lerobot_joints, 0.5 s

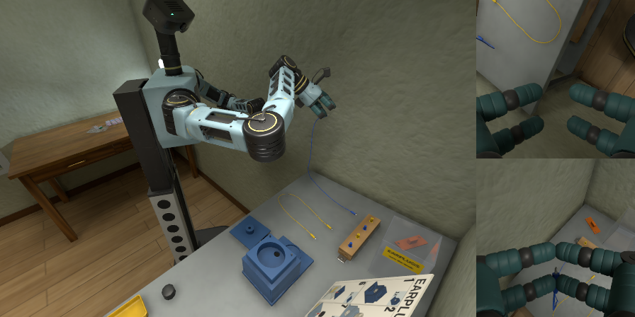R joints 86 49 -72 118 -135 98 -12, 563 -217 397, 72 -25 -65, -33 -94 0, 0, tips 19 -6 109, 19 7 108, -19 7 108, -19 -7 109. L joints 44 28 -65 115 48 -75 37, 413 -36 158, 22 -44 -87, -75 49 -44, 22, tips 19 19 109, 19 -19 109, -19 -19 109, -19 19 109. Torso joints 796. Base. Camera 159 -853 697, 9 83 -55, 98 -16 -8
{"right_j1.pos": 86.3, "right_j2.pos": 49.1, "right_j3.pos": -71.7, "right_j4.pos": 118.0, "right_j5.pos": -135.2, "right_j6.pos": 98.3, "right_j7.pos": -12.3, "right_grip.pos": 0, "right_thumb_x.pos": 18.6, "right_thumb_y.pos": -6.5, "right_thumb_z.pos": 108.5, "right_index_x.pos": 18.6, "right_index_y.pos": 6.6, "right_index_z.pos": 108.5, "right_middle_x.pos": -18.6, "right_middle_y.pos": 7.4, "right_middle_z.pos": 108.5, "right_ring_x.pos": -18.6, "right_ring_y.pos": -7.4, "right_ring_z.pos": 108.5, "left_j1.pos": 43.9, "left_j2.pos": 27.9, "left_j3.pos": -65.5, "left_j4.pos": 115.1, "left_j5.pos": 47.8, "left_j6.pos": -75.4, "left_j7.pos": 36.7, "left_grip.pos": 20, "left_thumb_x.pos": 18.6, "left_thumb_y.pos": 19.0, "left_thumb_z.pos": 109.1, "left_index_x.pos": 18.6, "left_index_y.pos": -19.1, "left_index_z.pos": 109.2, "left_middle_x.pos": -18.6, "left_middle_y.pos": -19.1, "left_middle_z.pos": 109.2, "left_ring_x.pos": -18.6, "left_ring_y.pos": 19.1, "left_ring_z.pos": 109.2, "t1.pos": 796.5, "forward.pos": 0.0, "left.pos": 0.0, "turn_left.pos": 0.0}

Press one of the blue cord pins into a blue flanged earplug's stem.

{"right_j1.pos": 95.7, "right_j2.pos": 45.0, "right_j3.pos": -62.9, "right_j4.pos": 118.3, "right_j5.pos": -126.1, "right_j6.pos": 93.1, "right_j7.pos": -27.4, "right_grip.pos": 0, "right_thumb_x.pos": 18.6, "right_thumb_y.pos": -5.5, "right_thumb_z.pos": 108.0, "right_index_x.pos": 18.6, "right_index_y.pos": 4.8, "right_index_z.pos": 107.4, "right_middle_x.pos": -18.6, "right_middle_y.pos": 5.5, "right_middle_z.pos": 107.3, "right_ring_x.pos": -18.6, "right_ring_y.pos": -5.4, "right_ring_z.pos": 107.3, "left_j1.pos": 51.5, "left_j2.pos": 22.7, "left_j3.pos": -72.4, "left_j4.pos": 111.6, "left_j5.pos": 50.3, "left_j6.pos": -82.4, "left_j7.pos": 20.5, "left_grip.pos": 20, "left_thumb_x.pos": 18.6, "left_thumb_y.pos": 19.2, "left_thumb_z.pos": 109.2, "left_index_x.pos": 18.6, "left_index_y.pos": -19.3, "left_index_z.pos": 109.3, "left_middle_x.pos": -18.6, "left_middle_y.pos": -19.3, "left_middle_z.pos": 109.3, "left_ring_x.pos": -18.6, "left_ring_y.pos": 19.3, "left_ring_z.pos": 109.3, "t1.pos": 796.5, "forward.pos": 0.1, "left.pos": 0.0, "turn_left.pos": 0.0}
